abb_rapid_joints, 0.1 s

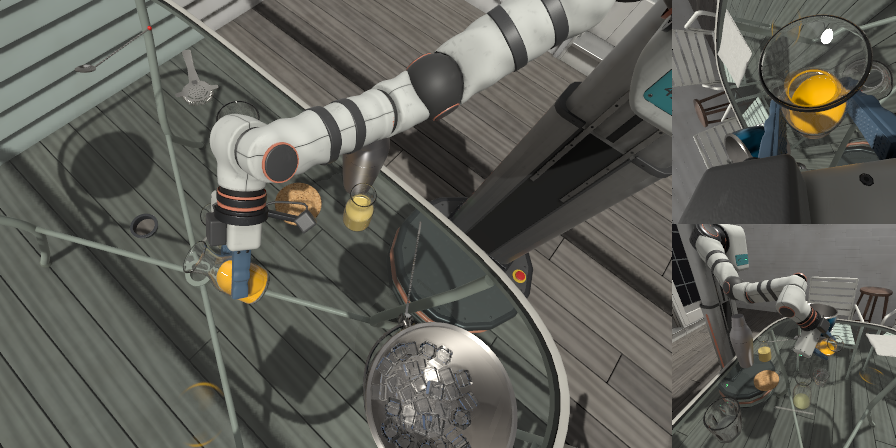R joints 42 23 60 50 -72 11, 624 -301 175, 58 40 -71, -21 -77 -61, 58. Torso joints 780. Camera 633 -145 691, -32 -22 -92, -67 74 6
MoveAbsJ [42.1,23.5,59.9,50.1,-72.4,11.4], vmax, fine, tool0;
g_MoveTo 58.1;
Set_torso [779.8];

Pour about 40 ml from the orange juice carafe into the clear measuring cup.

MoveAbsJ [43.3,18.1,57.7,39.5,-68.4,24.2], vmax, fine, tool0;
g_MoveTo 48.1;
